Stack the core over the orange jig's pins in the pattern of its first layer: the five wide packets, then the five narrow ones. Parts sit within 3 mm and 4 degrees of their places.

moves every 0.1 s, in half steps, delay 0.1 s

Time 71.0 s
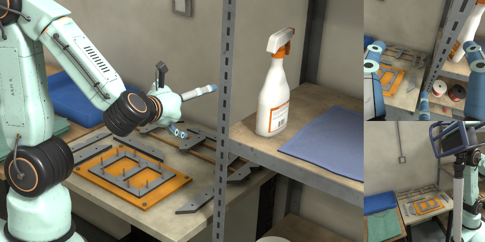C528 R502655580549529582573537443142t500418647i571541647m429541647e409589566

hold
B500501496
B502503486
B504506473
B505509461
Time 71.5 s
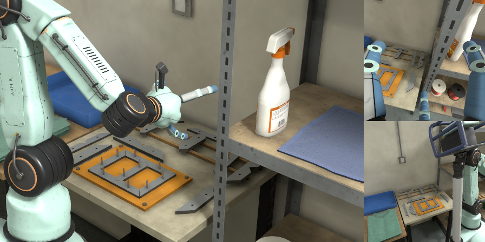C528 R503655578551529581572538441142t500418647i571541647m429541647e409589567

B506512449
B508514440
B509516433
B509517428
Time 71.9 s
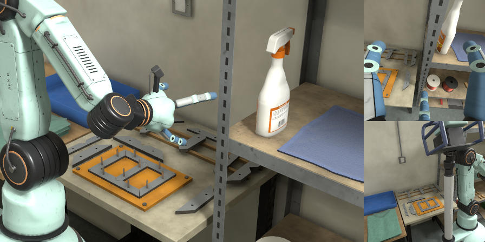C528 R503655570564529571561538430142t500418647i571541647m429541647e409589573

B510516427
B510516426
B509515431
B508515436
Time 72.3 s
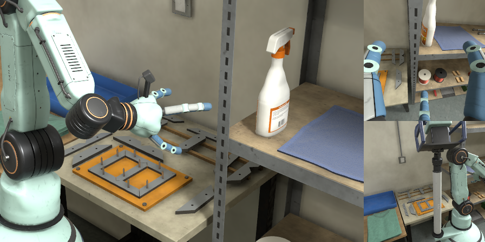C528 R501655559578529555544537418142t500418647i571541647m429541647e410589583

B507513444
B506510454
B505508465
B503505479
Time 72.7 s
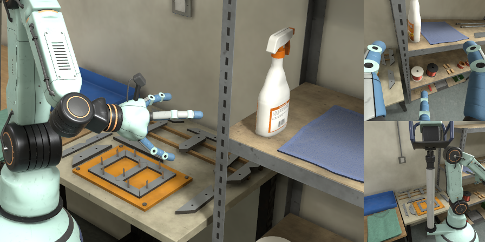C528 R498655552586529542530537412142t500418647i571541647m429541647e412589591

B501502492
hold
hold
hold
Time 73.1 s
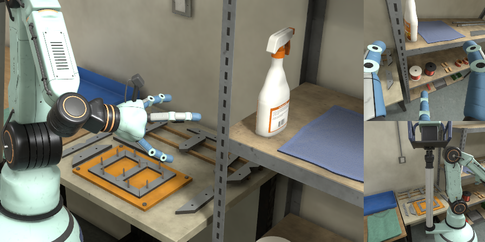C528 R497655551587529540528537412142t500418647i571541647m429541647e413589593

hold
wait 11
Rt500504499i498499499m502499499
Rt500509502i489494503m511494503
Rt500519505i484491504m516491504
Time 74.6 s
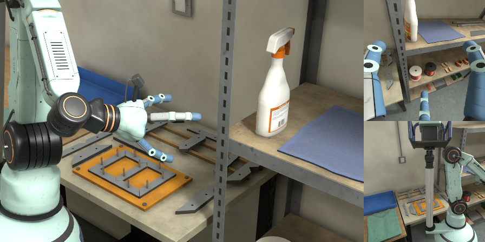C528 R497655551587529540528537412142t500419647i570540647m430540647e413589592

Rt500521505i483490504m517490504
Rt500515502i487492501m513492501
Rt500509500i490494500m510494500
Rt500507499i492496499m508496499
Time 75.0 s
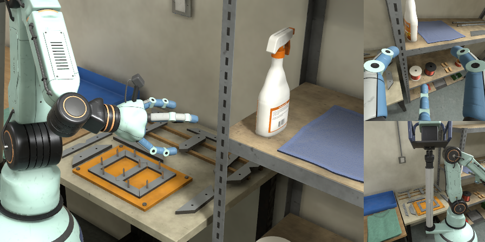C528 R497655551587529540528537412102t500442651i552530651m448530651e413589592

Rt500508498i493496498m507496498
Rt500510497i493496498m507496498
Rt500512496i494496497m506496497
Ri495497498m505497498
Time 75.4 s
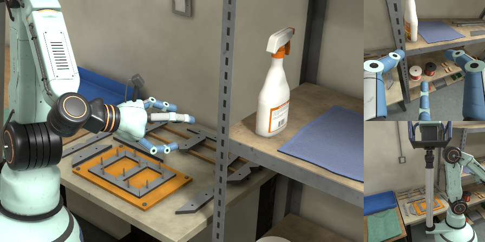C528 R497655551587529540528537412080t500452649i542524649m458524649e413589592

hold
R500502500
R502508506501498504500
R505520513501496508500
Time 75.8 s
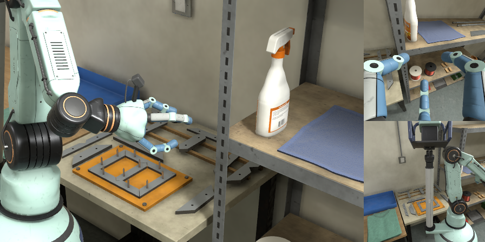C528 R497655551587529540528537412068t500461646i537521647m463521647e413589592

R506536523499492515500
R504554537500486523500
R502576550496480533500
R500592563495476540500
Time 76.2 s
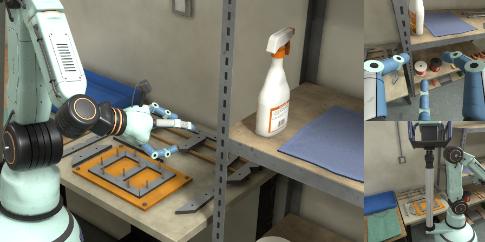C528 R498663556581538545529541413067t500461646i537521647m463521647e413589590

R494594570491472541500
R488592572486468541500
R482590572479466539500
R478590573474462536500
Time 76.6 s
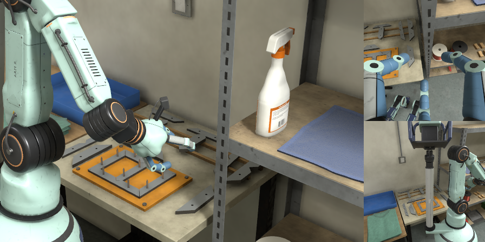C528 R496687574550566556535544417067t500461646i537521647m463521647e417588580

R477586575471458533500
R479584581466452531500
R487576587463448523500
R500566593462446513500
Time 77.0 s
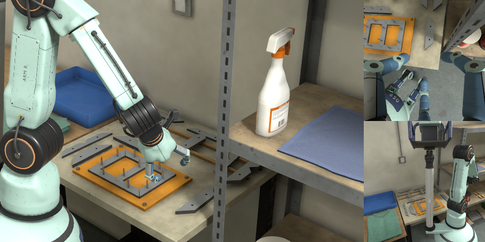C528 R491705589518584550549537421067t500461646i537521647m463521647e424588576

R514556603464450506500
R528550609466456501500
R544550605472464497500
R556554591475476496500
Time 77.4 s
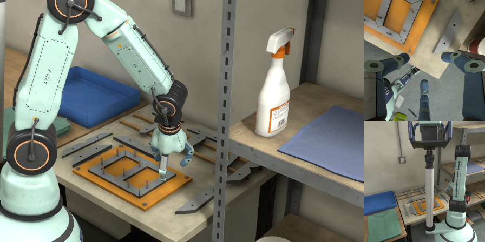C528 R494719610497596527574520436067t500461646i537521647m463521647e440593582

R568570563477488495500
R573582534479498494500
R563578506486504496500
R547566488491506499500
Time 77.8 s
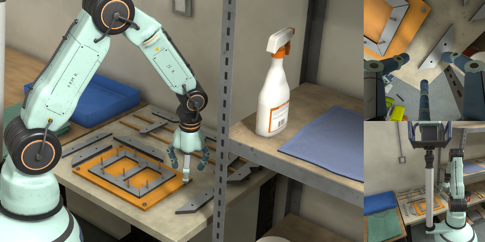C528 R508734624497600508582506443067t500461646i537521647m463521647e459605595

R532550483493506498500
R522536484495504498500
R513524489497504499500
R506512494
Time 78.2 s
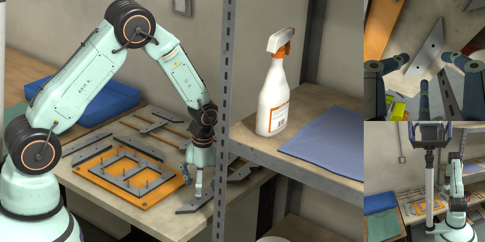C528 R516747621498600502579502439067t500461646i537521647m463521647e470614599

hold
R499502498
hold
hold
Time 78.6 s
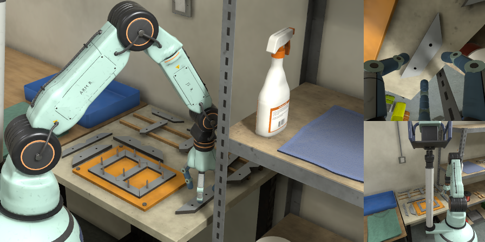C528 R517748621498600502579502439067t500461646i537521647m463521647e471615599

R500508500
R502516499498502501500
R504524499
R503526501500502500500
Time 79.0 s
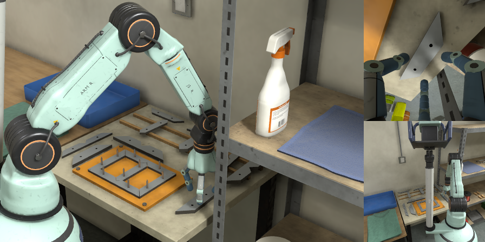C528 R517750620498600501578502438067t500461646i537521647m463521647e472616600

R500524500
R500518500
R500514500
R500508500
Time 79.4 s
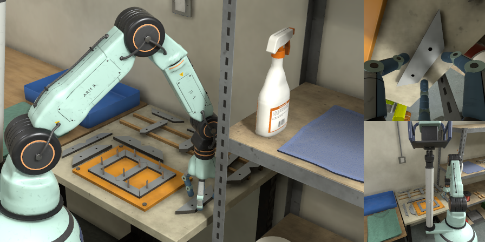C528 R517755621498600501578502437067t500461646i537521647m463521647e475619601

R500504500
hold
hold
hold
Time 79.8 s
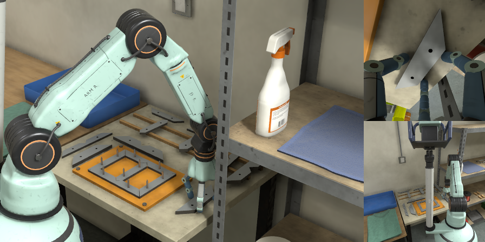C528 R517756621498600501578502437067t500461646i537521647m463521647e475620601

Rt500518500
hold
Rt500517500
Rt500521497m500499500
Rt500523495i501496500m499496500
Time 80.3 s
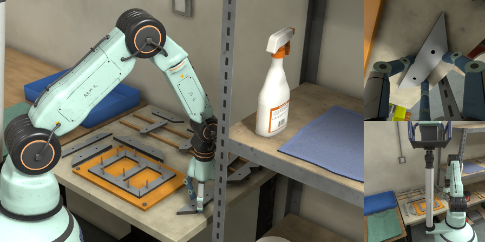C528 R517756621498600501578502437061t500473649i537524647m463524647e475620601

Rt500527490i501492499m499493499
Rt500528486i500487498m500487498
Rt500525486i500481498m500481498
Rt500521487i497479498m503479498
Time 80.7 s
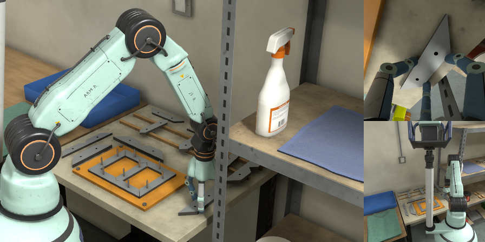C528 R517756621498600501578502437061t500479649i538528646m462528646e475620601

R500500500
hold
hold
R500498500
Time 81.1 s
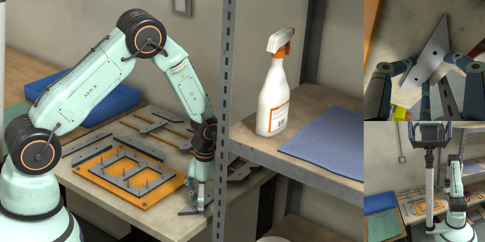C528 R518756620498600501578502437061t500476648i538525647m463525647e475620601

R500494500
R500490500
R500484500
R500476500
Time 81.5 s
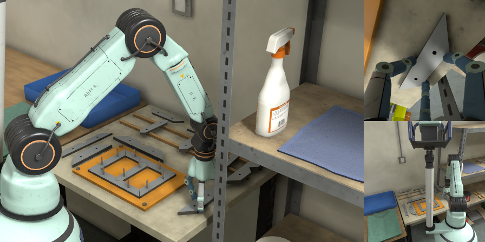C528 R517755621498600501578502437061t500475648i538525647m463525647e475620601

R498468501
R489456506
R479452513
R461456528
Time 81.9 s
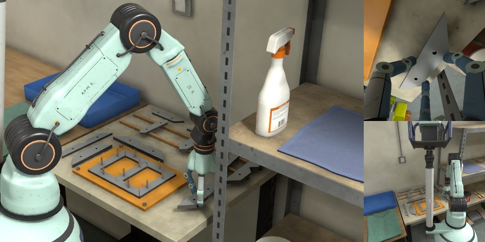C528 R517749621498600501578502437061t500475648i538525647m463525647e471615600

R442464541
R423470554
R411476562500502500500
R406484566
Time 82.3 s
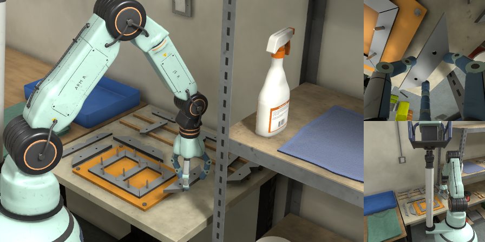C528 R504741630499600501578502437061t500475648i538525647m463525647e461608602

R406494566
R404498566
R406498564501502502500
R406498566
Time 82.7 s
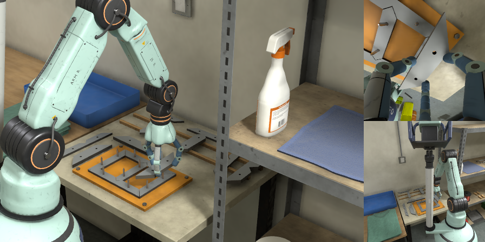C528 R484739645499600500577501437061t500475648i538525647m463525647e451605608

R406498566
R406498566
R408500565501502502500
R418502557
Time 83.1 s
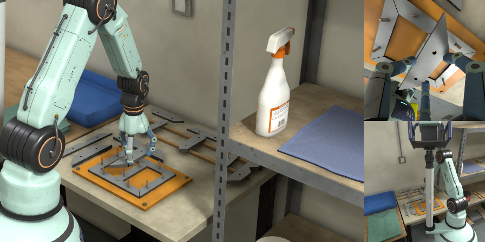C528 R460739662499600500577501436061t500475648i538525647m463525647e441605617

R430502549
R447504537
R461502528
R476500517
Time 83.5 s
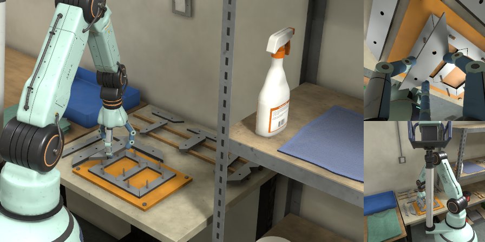C528 R447741671499600500576501435061t500475648i538525647m463525647e437606622

R488500508
hold
hold
R500496500
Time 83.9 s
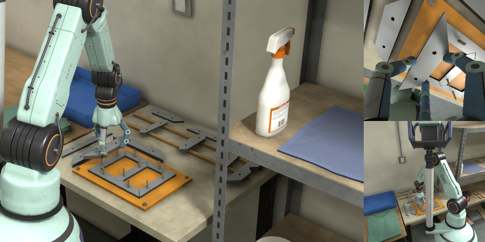C528 R444741673498600501576502435061t500475648i538525647m463525647e435607624

hold
hold
R502500499500502500500
R504504499499504498500
R504508499
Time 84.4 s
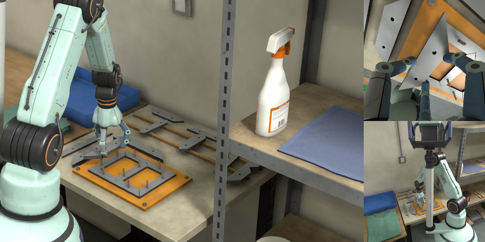C528 R444742673499600501576501435061t500475648i538525647m463525647e435607624

R502508499
R500508500
R500510500
R500512500
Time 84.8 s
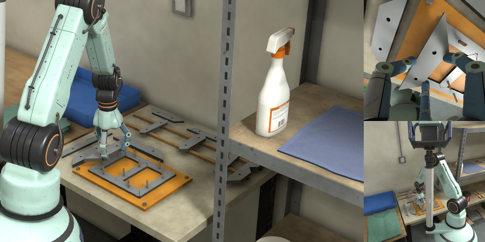C528 R444744673499600500575501434061t500475648i538525647m463525647e436609625

R499514498
R499516498
R499516498
R499514498
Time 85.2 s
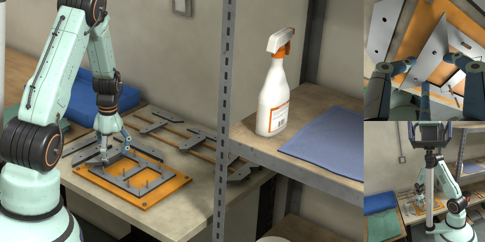C528 R444748673499600500575501434061t500475648i538524647m463525647e437611628

R499510498
R499506498
R500504500
hold
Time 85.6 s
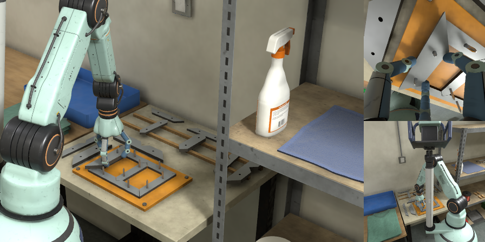C528 R444751673499600500575501434061t500475648i538524647m463525647e437612630

hold
hold
Rt500489500i500496500m500496500
Rt500482499i499493500m500493500
Rt500484497i499492499m500491499
